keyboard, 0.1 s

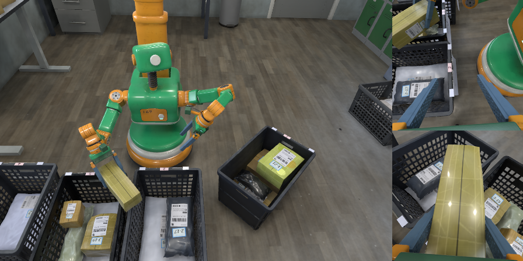R -312 902 598, 42 78 -46, -73 0 -68, 76. L -30 816 749, -57 82 -2, -4 0 100, 80. Camera 1268, 3 71 71, 100 -4 0

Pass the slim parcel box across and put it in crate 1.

R> d8 w12 q4 x3 L> a2
